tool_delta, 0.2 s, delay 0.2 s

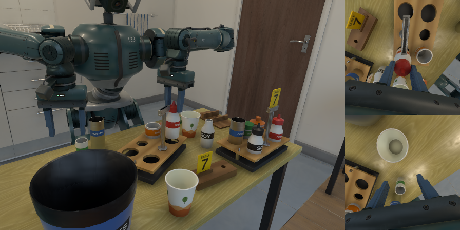R -266 293 580, 0 100 0, -98 0 -22, 66. L 18 264 727, 0 100 0, -81 0 58, 35. Base. Camera 1155, 2 37 93, 100 -5 0

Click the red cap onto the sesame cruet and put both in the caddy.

R500500500 L501501520501500499489 B500500500
